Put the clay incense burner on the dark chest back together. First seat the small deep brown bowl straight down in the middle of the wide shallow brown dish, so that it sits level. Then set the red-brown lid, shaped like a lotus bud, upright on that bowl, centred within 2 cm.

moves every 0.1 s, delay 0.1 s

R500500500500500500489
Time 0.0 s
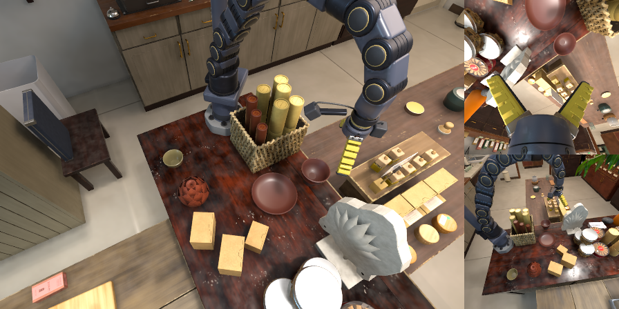C555 R557600327500600500530500596088e530534363

R498509504501501499500
R496522511502502499482
R496533515504504498500
R497540516507507497486
R499544514509509496500
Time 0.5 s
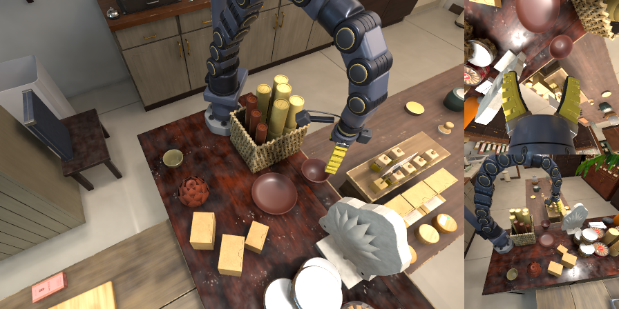C555 R555611332503600504534495594063e529536363

R502545512510510495486
R502545512511511494500
R503545510510511494495
R504545508509510495500
R504545508509509496500
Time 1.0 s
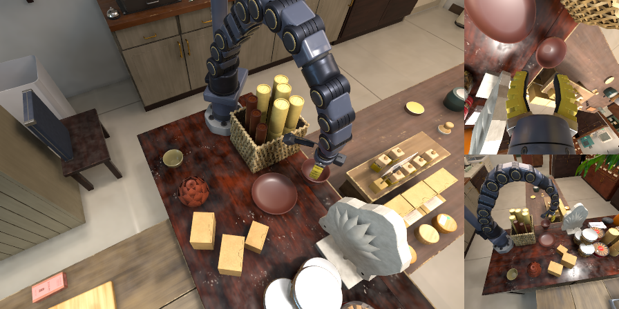C555 R557636338515596522550473582042e527551352

R504538506507508496500
R503530504505505497500
R501518503
R500508501501501500500
hold
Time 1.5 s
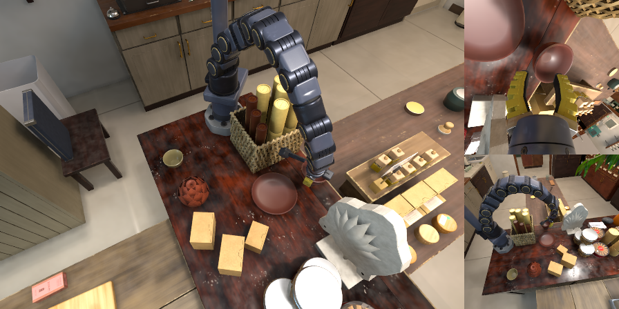C555 R558653340522593530556463574042e527566344

hold
R500502500
R501512502
R502522503
R502525503
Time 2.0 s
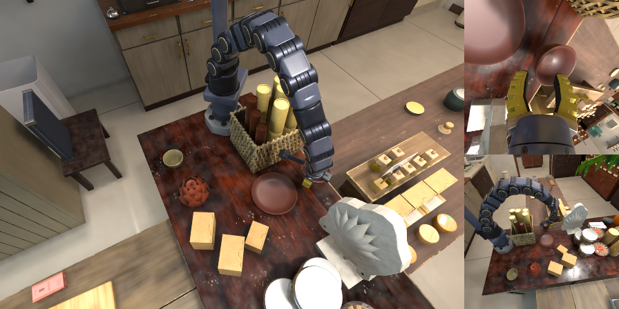C555 R559656341522593530557463574042e528569344

R501522501
R500516500
R500511500
R500505500
hold
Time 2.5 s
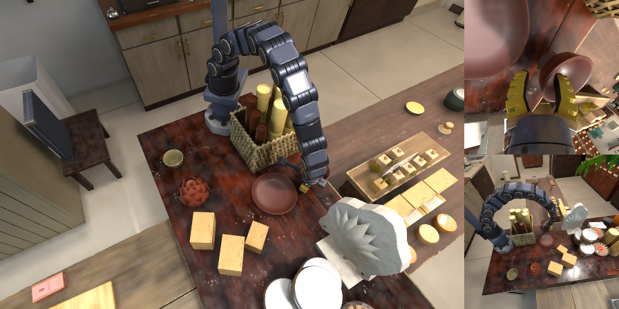C555 R559666341522593530557462573042e530577342

hold
R500500499500500500460
R500500500500500500460
R500500500500500500460
hold
hold
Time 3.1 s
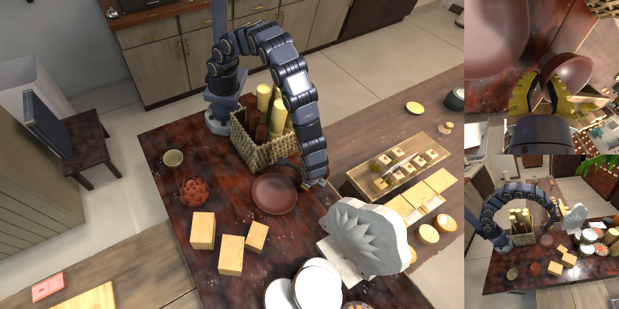C555 R559666341522593530556462574004e530578342

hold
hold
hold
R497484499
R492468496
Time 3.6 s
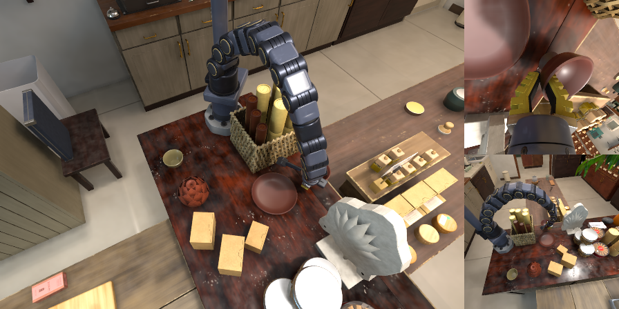C555 R559666341522593530556462574002e530577342

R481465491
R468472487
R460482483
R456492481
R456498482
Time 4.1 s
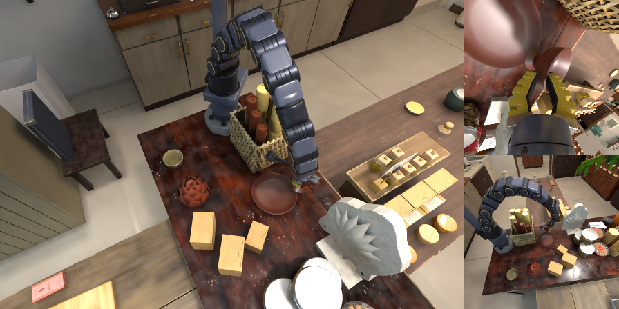C555 R546651335523593529557463574012e516565341

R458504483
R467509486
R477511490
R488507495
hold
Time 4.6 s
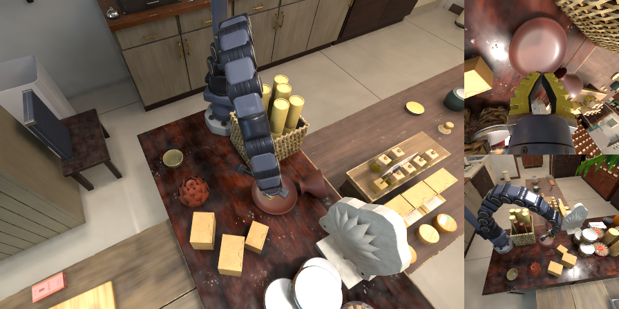C555 R526653327523593530556462574000e501568336

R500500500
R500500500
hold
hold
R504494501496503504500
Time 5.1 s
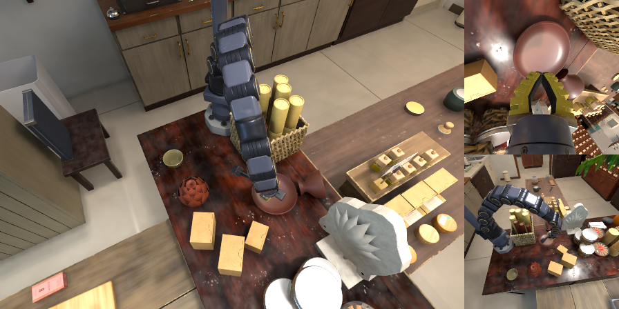C555 R525654327522593530556463574000e501568336

R510487503491506509510
R516484506488507511507
R520483508488508511510
R523485510488508512500
R525487510487508512509
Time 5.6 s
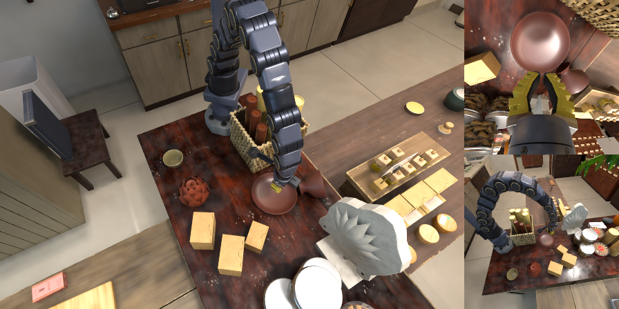C555 R533647330508599510570487570011e513558345

R527490511488508512500
R528493511488508512505
R528495511488508512500
R528496512488509512504
R528498512488509511500
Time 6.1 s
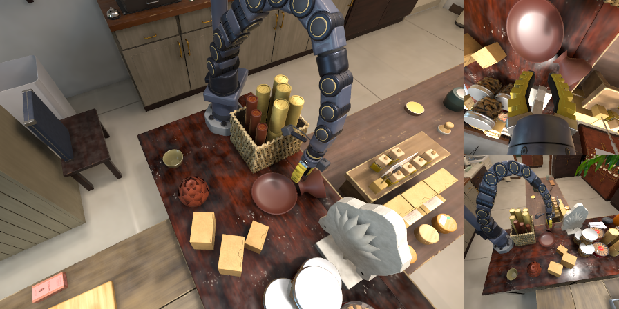C555 R547642335484598487579521558028e541554366

R528500512487508512505
R527504511487508512500
R527507511488508512504
R526509511489508512500
R525511511488508511500e519530500
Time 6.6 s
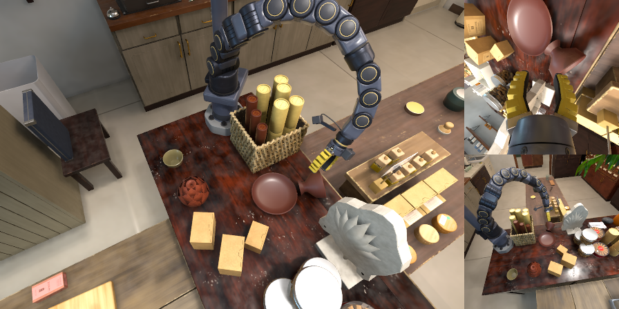C555 R561643341461587470579548539042e560566384

R521513508487509511500e521531494
R516514506487509512500
R511514503487508511500
R506512501488508510500e517535494
R502508500492506508500e514522498
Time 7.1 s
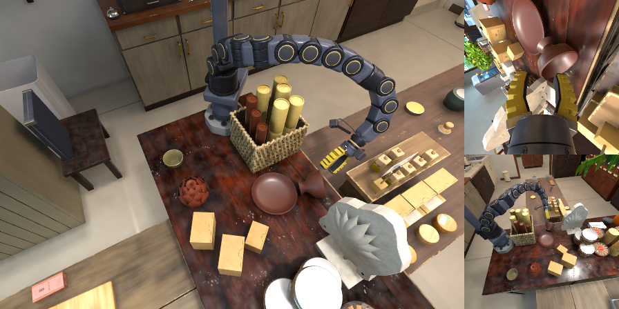C555 R572651346436566459568572510042e570585381

hold
R500500500499500500500
hold
hold
R492507495e501499498
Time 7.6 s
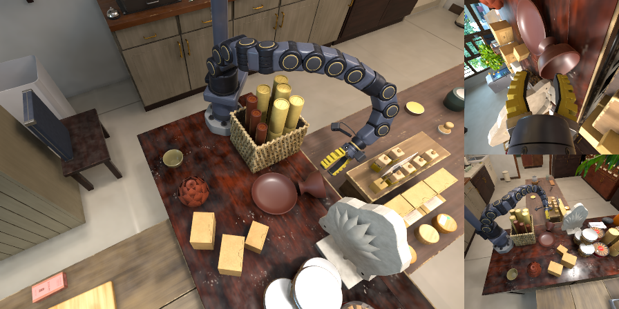C555 R572652346432560458565576503042e573591380

R483513489e500499496
R481512489
R484509491
R488507492
R493505494
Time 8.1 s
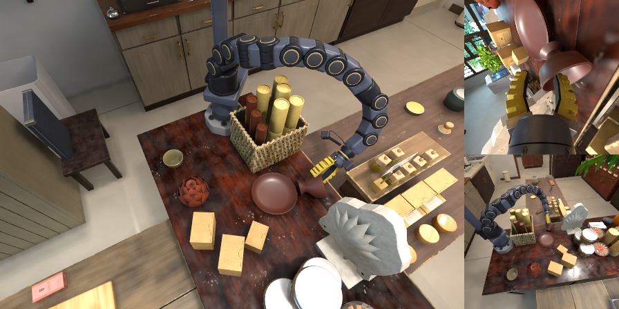C555 R564658341432560458565576504042e572591378

R496502498
hold
R500500500
R500500500500500500460
R500500500500500500460
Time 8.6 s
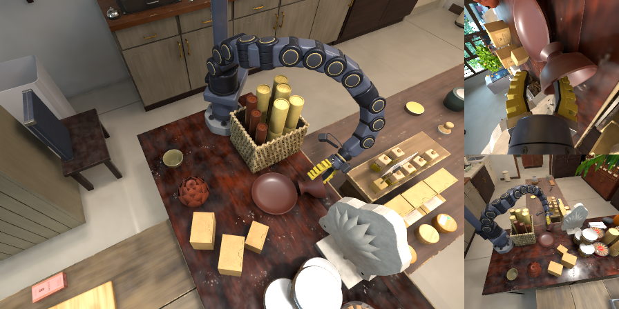C555 R563659340432560458565576504042e572592377

R500500500500500500460
R500500500500500500474
hold
hold
hold
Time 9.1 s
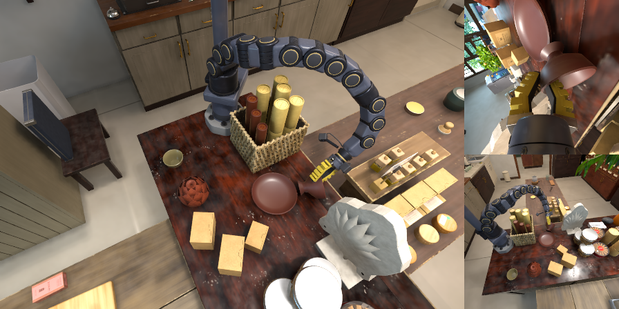C555 R563658340432560458565576504002e572591377

hold
R499489498502498498500
R499477496504496494500
R497476492505494490500
R492480489506492488500
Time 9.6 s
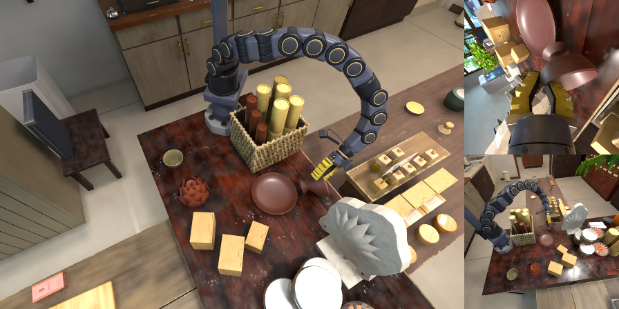C555 R562654339436564458568573508002e570585378

R488485488507491487500
R485489489508491487500
R481492489508491486500
R480494490507491486500
R479497491508491486500
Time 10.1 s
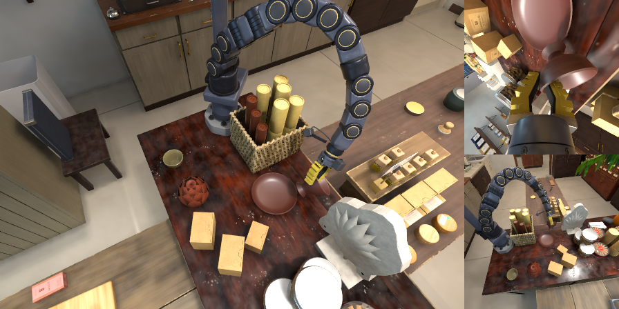C555 R553646332464584460582549531001e559566377

R478499492508491486500
R478499492508491486500
R478500492508491485500
R477503494508490485500
R477503494508490486500
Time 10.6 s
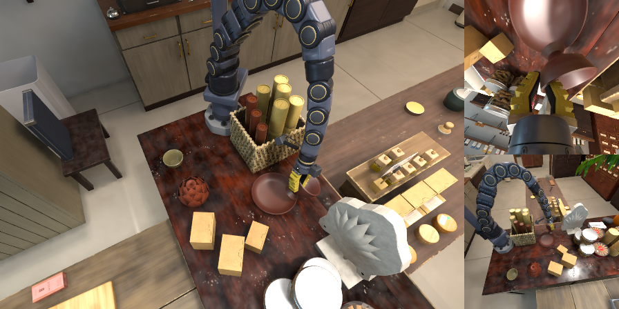C555 R542647328496595470584519551002e537556364

R477503495508491486500
R477505497507491485500
R478506498507491485500
R480507499508491486500e433522486
R483508500508491487500e443527493
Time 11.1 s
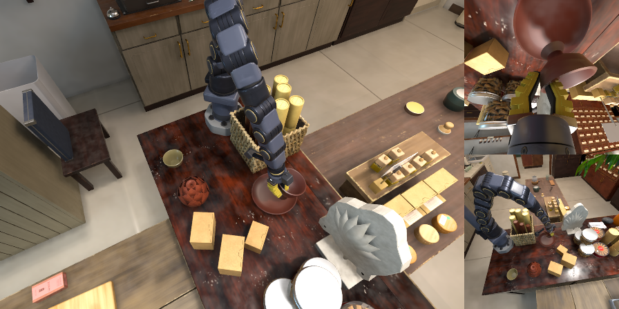C555 R530649326528595486574488566002e500559349

R486508502507491487500e450530499
R489508503507492487500e461530503
R493507504507492488500e474527504
R497505503504495493500e488516503
R499502501501498497500e497505501
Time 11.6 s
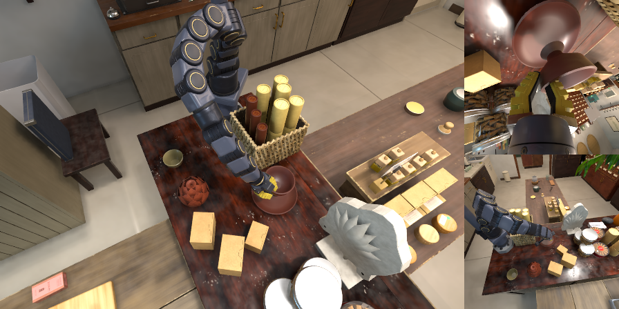C555 R524653327550586504558463573002e475575348

hold
hold
R500509500499500500500
R501519500497500500500e503511494
R501519501497500500500e504511493
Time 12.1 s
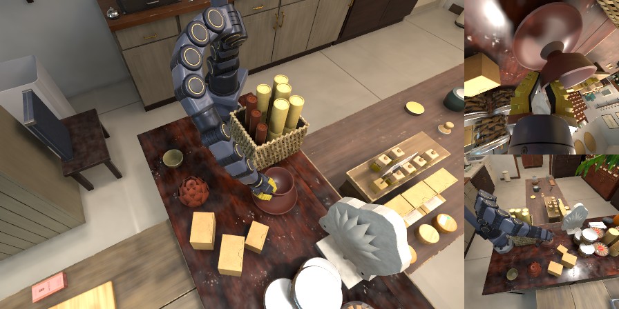C555 R525657327551586504556463574002e474577348

R500514500497500499500e502509495
R500510500e501507496
R499507500e501505497
R500503500
hold
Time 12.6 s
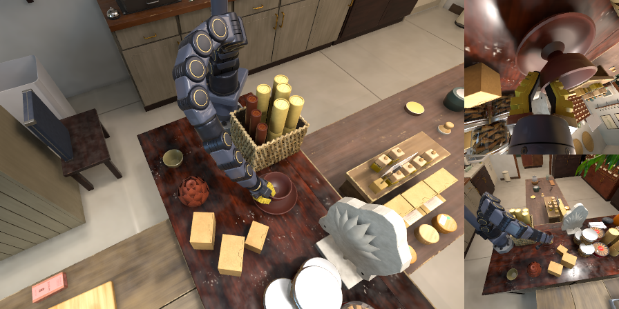C555 R525663327552586500556466575002e476582345

hold
R500502501500500500534
hold
hold
hold
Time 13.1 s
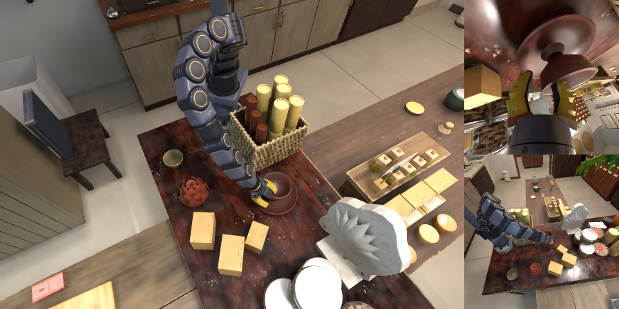C555 R525664327552586500556466575040e476582345

hold
hold
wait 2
R500480499
R497463500e497464503
R479467502500499503500e488465507
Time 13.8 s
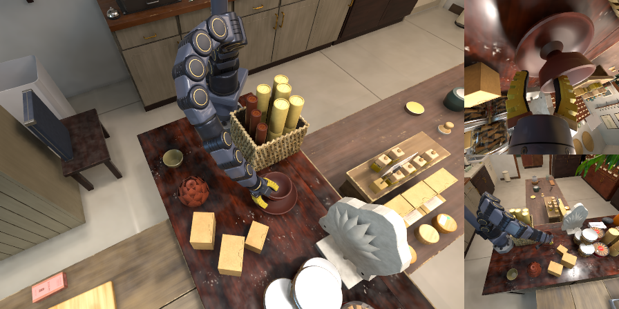C555 R525660327552586500556466575042e475579346

R461479505500497506503
R453487506499496509500
R450493507498495512504
R449496507498493514500
R449498508499492516503
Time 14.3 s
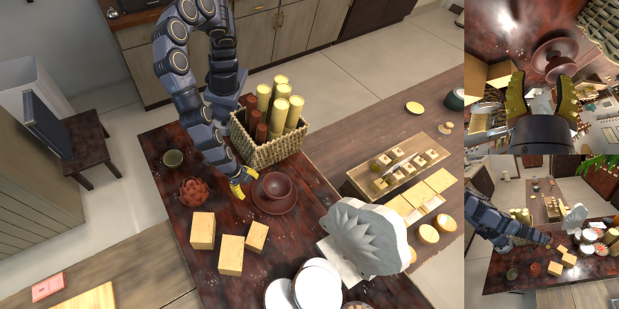C555 R505649330539592501556475579050e466564351

R450500508499493517500
R450501508498493516500
R451504509498493515500
R454507509499494513500
R465511507499496509500
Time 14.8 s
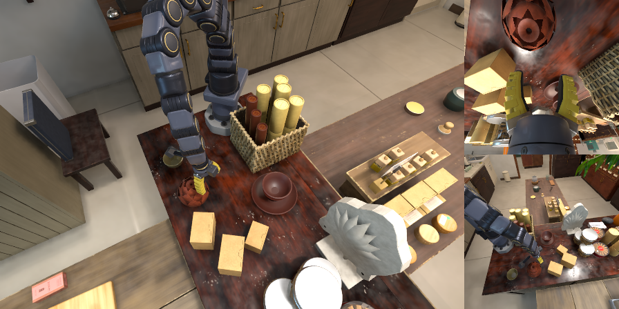C555 R476649335510599501550494587055e463556355

R477513504499497506503
R488509502
hold
R500500500500500501500
hold
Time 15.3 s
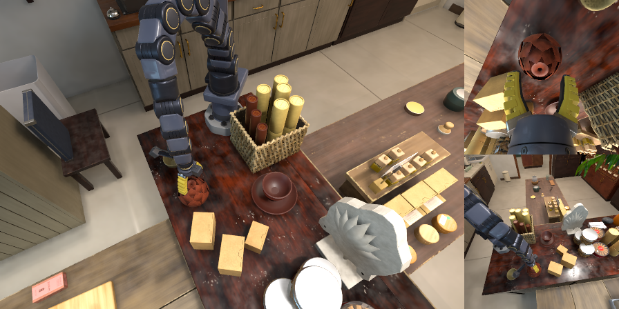C555 R465654337501600500546499589059e461559354

hold
hold
R498511499
R497522499
R498522500
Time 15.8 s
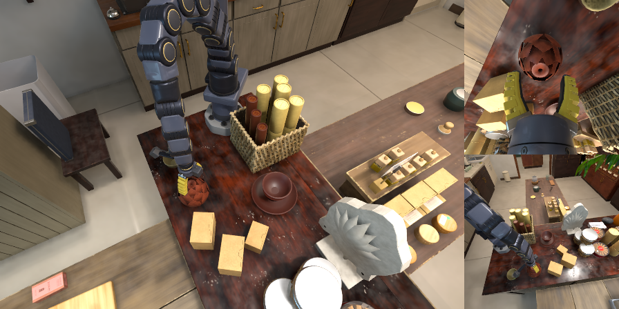C555 R465656337500600500546500589059e461560352

R499519501
R500514500
R500510499
R500505500
R500502501500500500460
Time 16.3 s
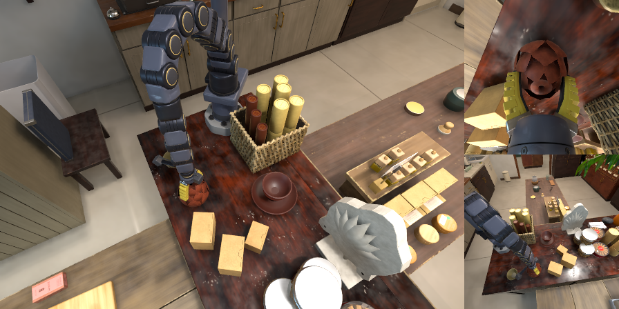C555 R464665336500600500546500589060e461568348

R500502501500500500490
R500501501500500500490
R500502501500500500490
R500502501501500500490
R500502501501500500490
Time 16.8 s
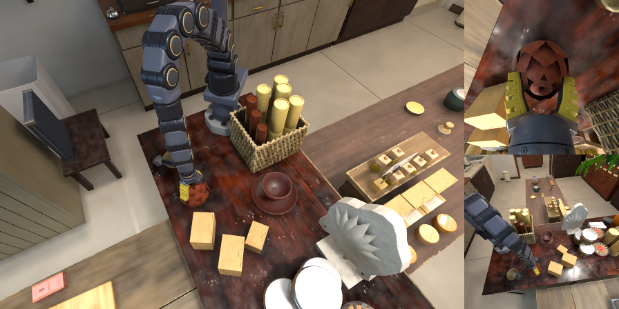C555 R464665337500600499546501589057e461568348

R500502501500500500490
R500502501500500500490
hold
hold
hold
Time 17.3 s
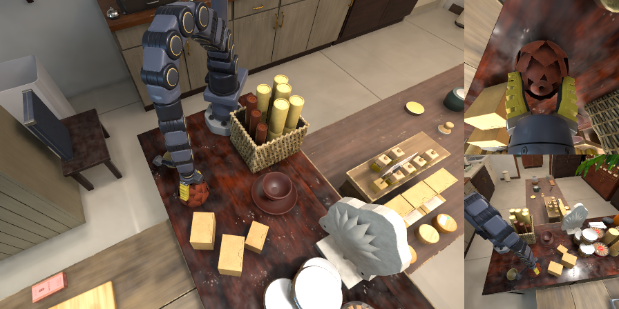C555 R464665337500600500546500589057e461568348

R500493501
R500486501
R500488500
R500494499500500500490
hold
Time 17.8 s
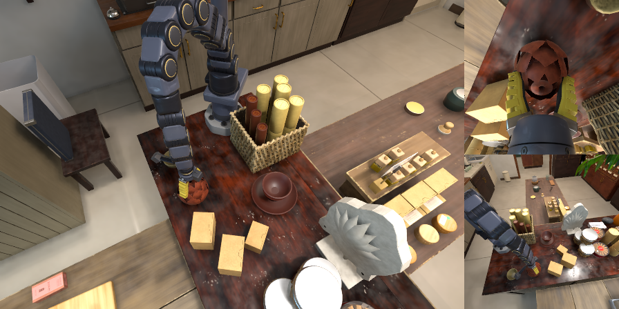C555 R464661337500600500546500589056e461565350

hold
hold
R500500500
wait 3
R511488497
R524476494
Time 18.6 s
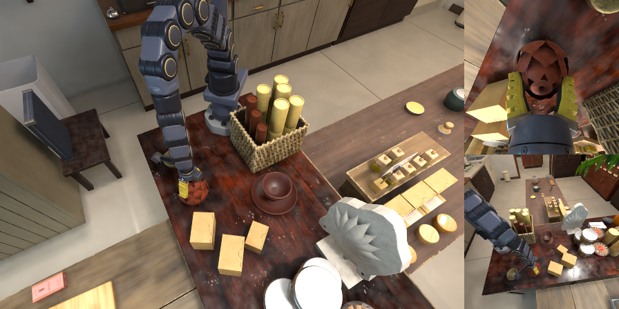C555 R465660337500600500546500589056e461564350

R535472494
R542473495
R547475496
R549478498
R551480498
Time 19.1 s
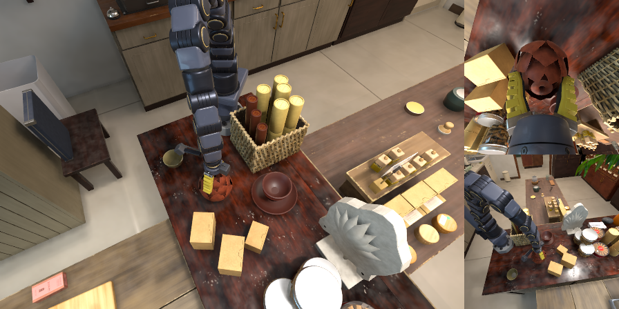C555 R486646334499600500546500589056e478553353

R552483499
R552487501
R552489501
R552492501
R550495503
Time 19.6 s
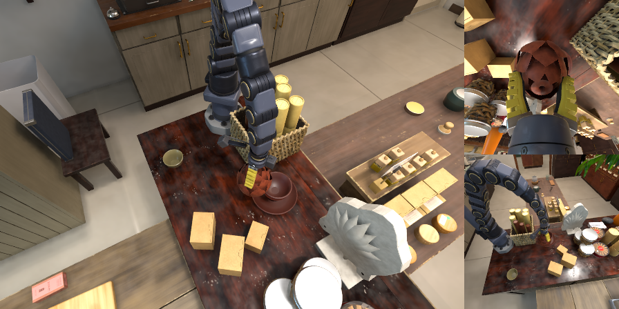C555 R515638334500600500546500589056e501547355

R543500503
R532503502
R517503501
hold
hold
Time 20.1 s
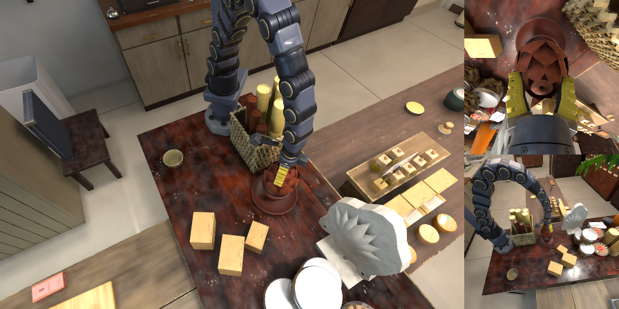C555 R533638335500600500546500589056e517548356

hold
R500499500
R500500500
R499506501
R497512501
R497513501
R499511501
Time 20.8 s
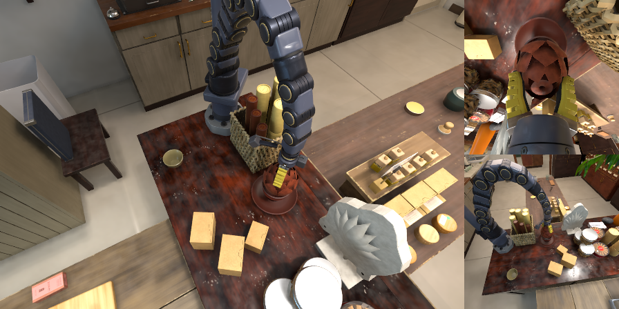C555 R532641335500600500546500589056e517550355

R500508500
R500505500
hold
hold
hold
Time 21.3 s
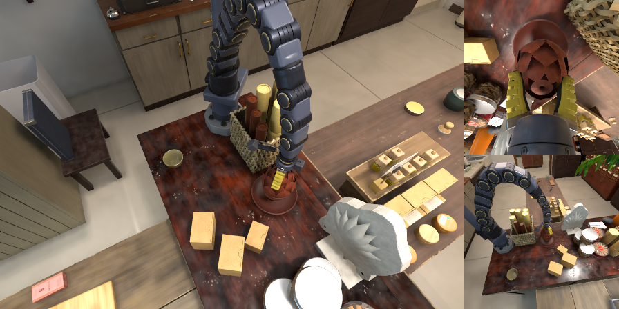C555 R532645336500600500546500589056e518553354

R500500499500500500516
hold
R500500500
hold
R500492500
R500479500
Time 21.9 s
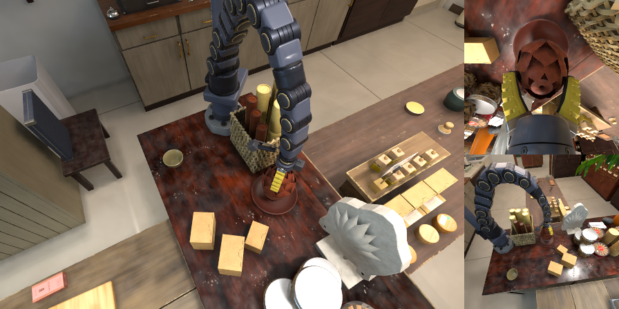C555 R532645335500600500546500589067e518553354

R500468500
R500462500
R501464500
R500472501
R500482500
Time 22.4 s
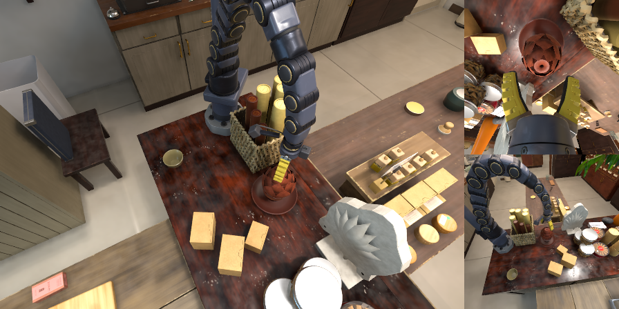C555 R532629336500600500546500589066e514541360

R500492499
hold
hold
hold
hold
